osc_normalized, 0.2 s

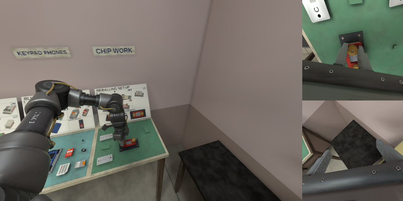R 479 -416 292, 71 25 -66, 19 -97 -16, 110. L 481 386 45, 1 0 -100, 95 30 1, 24. Base. Camera 134 38 611, 79 35 -50, 41 -91 0

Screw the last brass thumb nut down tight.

[0.000, 0.000, 0.000, 0.000, 0.000, 0.000, -1.00, 0.000, 0.000, 0.000, 0.004, -0.004, -0.654, 0.67, 0.000, 0.000, 0.000]
